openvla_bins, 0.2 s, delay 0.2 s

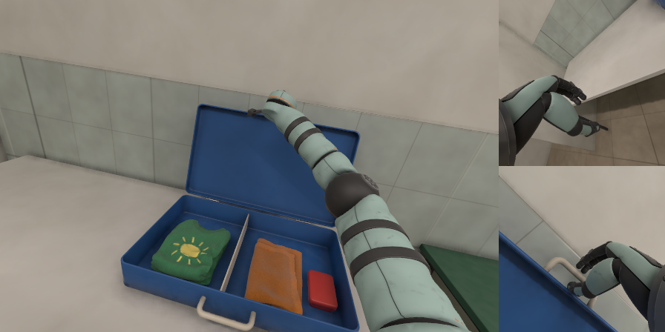R 97 -197 763, 5 26 96, 24 -94 24, 27, tips 13 21 104, 18 61 105, 4 61 105. L -610 217 116, -22 82 52, 30 57 -77, 44, tips 12 -11 104, 18 -67 105, 3 -68 105. Base. Head -40 14. Camera 547, 14 -91 -40

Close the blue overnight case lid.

128 128 128 128 128 128 35 129 140 125 128 120 126 128 124 127 128 128 128 128 128 128 140 128 128 128 128 128 128 128 128 128 128 128 128 128 128
